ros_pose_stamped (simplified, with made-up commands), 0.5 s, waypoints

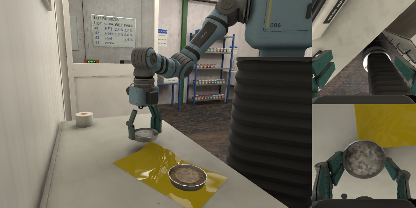R 403 -407 50, -1 1 -100, 91 -42 -1, 87. L 552 212 200, 0 0 -100, 0 -100 0, 120. Camera 931 -146 275, -90 -38 -22, -39 92 2
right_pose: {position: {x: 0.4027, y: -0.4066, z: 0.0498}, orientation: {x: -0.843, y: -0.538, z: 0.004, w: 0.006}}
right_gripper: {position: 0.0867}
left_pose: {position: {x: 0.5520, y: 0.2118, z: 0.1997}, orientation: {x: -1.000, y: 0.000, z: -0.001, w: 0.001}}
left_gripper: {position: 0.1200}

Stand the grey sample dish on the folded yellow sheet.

right_pose: {position: {x: 0.4857, y: -0.3477, z: 0.0446}, orientation: {x: -0.843, y: -0.538, z: -0.001, w: -0.001}}
right_gripper: {position: 0.0810}
left_pose: {position: {x: 0.5521, y: 0.2118, z: 0.1994}, orientation: {x: -1.000, y: 0.000, z: 0.000, w: 0.000}}
